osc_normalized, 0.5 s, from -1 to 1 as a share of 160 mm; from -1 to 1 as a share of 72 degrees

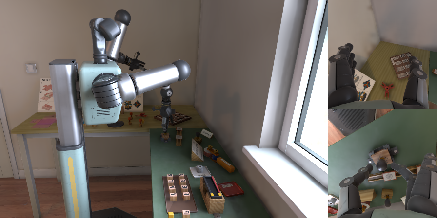R 429 124 78, 0 0 -100, 52 85 0, 43, tips 0 -32 145, 23 95 136, 0 29 147, -23 96 135. L 401 567 391, 87 28 -40, 20 -95 -23, 126, tips 0 76 145, 23 -74 147, 0 -74 147, -23 -74 147. Base. Camera 34 -1100 627, 28 91 -31, 96 -29 2

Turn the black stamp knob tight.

[-0.168, -0.165, 0.486, 0.099, -0.092, -0.001, 0.30, 0.000, 0.000, 0.000, 0.000, 0.037, -0.036, 0.000, 0.000, 0.000, 0.000, 0.026, -0.027, 0.000, 0.000, 0.000, 0.000, 0.000, 0.000, -1.00, 0.000, 0.000, 0.000, 0.000, 0.000, 0.000, 0.000, 0.000, 0.000, 0.000, 0.000, 0.000, 0.000, 0.000, 0.000]
